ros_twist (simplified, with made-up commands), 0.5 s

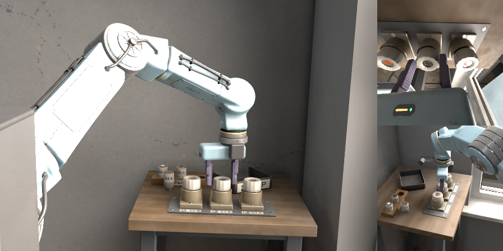R 584 -356 70, 1 -1 -100, 23 -97 1, 50. Camera -555 -280 414, 98 3 -19, 3 -100 2

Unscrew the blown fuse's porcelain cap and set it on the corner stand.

twist: {linear: {x: -0.019, y: 0.007, z: -0.007}, angular: {x: 0.00, y: 0.01, z: -0.89}}
gripper: {position: 0.010}
